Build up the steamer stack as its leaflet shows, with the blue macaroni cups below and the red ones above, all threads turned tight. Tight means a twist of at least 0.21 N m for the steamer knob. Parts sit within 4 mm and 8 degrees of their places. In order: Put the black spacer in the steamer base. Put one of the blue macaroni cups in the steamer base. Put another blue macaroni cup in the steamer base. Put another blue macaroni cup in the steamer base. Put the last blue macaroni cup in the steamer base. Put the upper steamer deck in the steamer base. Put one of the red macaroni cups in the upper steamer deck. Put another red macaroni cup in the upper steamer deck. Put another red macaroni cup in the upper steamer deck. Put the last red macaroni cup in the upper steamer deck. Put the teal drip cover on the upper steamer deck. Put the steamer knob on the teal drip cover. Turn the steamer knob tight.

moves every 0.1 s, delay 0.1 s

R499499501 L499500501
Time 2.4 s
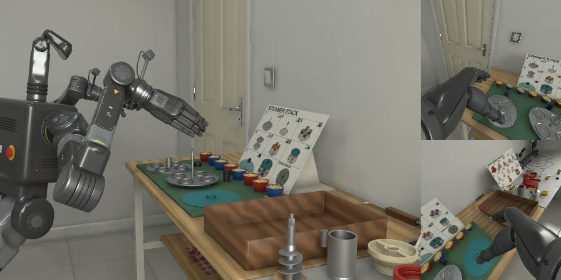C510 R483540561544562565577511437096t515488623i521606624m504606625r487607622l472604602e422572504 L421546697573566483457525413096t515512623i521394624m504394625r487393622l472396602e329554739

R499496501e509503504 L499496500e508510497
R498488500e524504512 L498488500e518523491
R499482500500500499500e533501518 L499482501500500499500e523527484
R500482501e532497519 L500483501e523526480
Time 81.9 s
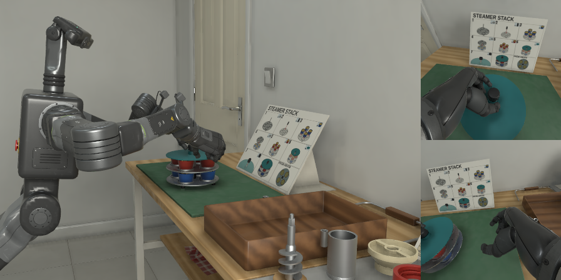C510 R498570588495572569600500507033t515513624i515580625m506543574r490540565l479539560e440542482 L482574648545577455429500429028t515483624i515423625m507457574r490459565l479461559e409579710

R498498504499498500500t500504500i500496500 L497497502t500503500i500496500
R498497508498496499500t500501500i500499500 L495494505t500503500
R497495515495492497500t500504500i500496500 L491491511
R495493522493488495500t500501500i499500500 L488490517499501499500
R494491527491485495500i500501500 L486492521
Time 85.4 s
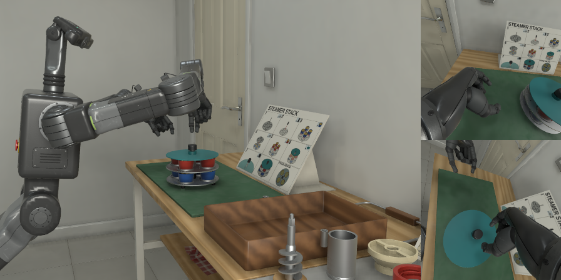C510 R485559647496599486526514596029t515516624i515577626m506543574r490540565l479539560e478522553 L453570700545572447424500436033t515486624i515420625m507457574r490460566l478461559e341559736

R500499497
hold
hold
hold
R499504498
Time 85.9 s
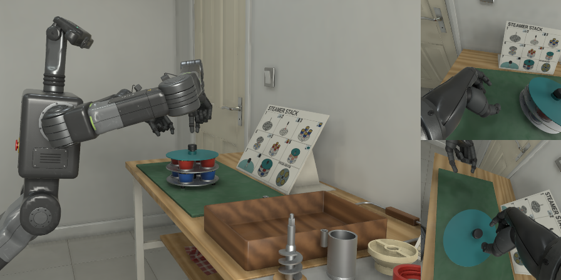C510 R485559646496599486526514596029t515516624i515577626m506543574r490540565l479539560e478522552 L453570700545572447424500436033t515486624i515420625m507457574r490460566l478461559e341560736

R498510498
R496518499
R495523499e502508499
R496523499500500499500e501505498
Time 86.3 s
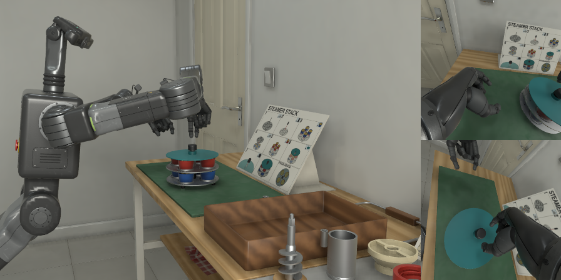C510 R484565646496599486526514596029t515516624i515577626m506543574r490540565l479539560e479524552 L453570700545572447424500436033t515486624i515420625m507457574r490460566l478461559e341560736

R496518500t500503500i500497500e501505498
R496512500t500509500i500491500e501505499
R497507499t500506500i500493500e501504501
R499502499t500505499i500494499m500500499l500500499
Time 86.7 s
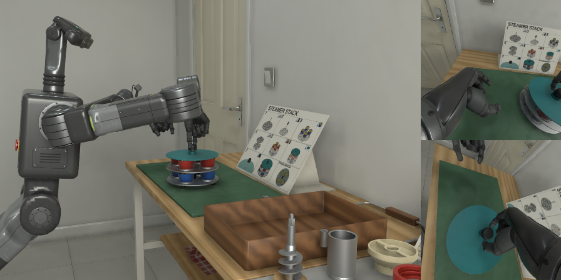C510 R483572646497599486526514596020t515522625i515572626m506543574r490540565l479539560e479526551 L453570700545572447424500436033t515486624i515420625m507457574r490460566l478461559e341560736

Rt500501500i500497500m500501500l500501500
Rt500503500i500499500
Ri499500500m500500501l500500501
Rt500504500i500500499
R500499498500503500500t500503499i501494499
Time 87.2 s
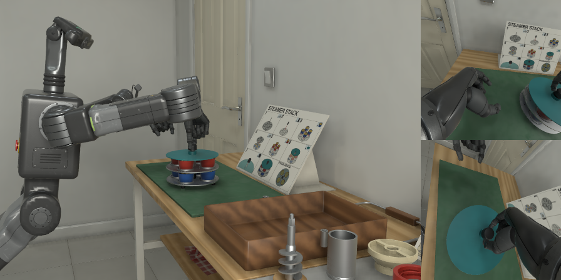C510 R483572647497599486526514596016t515526624i515570626m506543574r490540566l479539560e479527551 L453570700545572447424500436033t515486624i515420625m507457574r490460566l478461559e341560736

R500499498500515500500t500508498i501488498m500500497r500500498l500500498
R500499498500529500500t501513496i502484496r500500497l501500497
R500499498500541500500t501512497m500500497
R501499498500549500500t502512497i502485496m500500497r500500497l501501497
